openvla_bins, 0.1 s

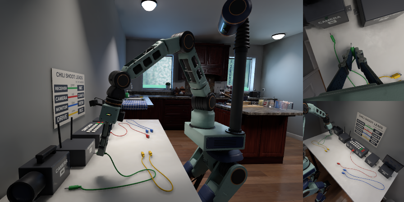R -193 189 585, -26 96 8, -7 -10 99, 11. Base. Camera 352, 2 -100 -10

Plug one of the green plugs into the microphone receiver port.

126 130 136 128 128 128 11 128 128 128
